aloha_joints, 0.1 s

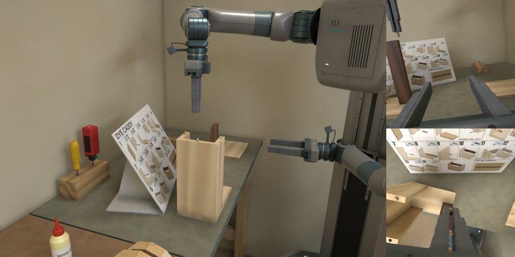R joints 98 47 -103 115 91 -82 110, 547 -239 306, 0 -1 -100, -67 -74 0, 6. L joints 22 12 -119 110 -77 -71 -88, 235 -185 136, 67 -74 -1, -74 -67 0, 76. Torso joints 865. Base. Camera 1007 619 538, -44 -85 -30, -89 46 0
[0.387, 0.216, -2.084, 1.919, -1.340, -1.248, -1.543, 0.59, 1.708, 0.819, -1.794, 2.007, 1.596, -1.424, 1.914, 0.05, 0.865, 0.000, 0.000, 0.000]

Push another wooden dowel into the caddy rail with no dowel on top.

[0.387, 0.216, -2.084, 1.919, -1.339, -1.247, -1.544, 0.59, 1.733, 0.643, -1.761, 1.968, 1.651, -1.436, 2.079, 0.00, 0.865, 0.000, 0.000, 0.000]
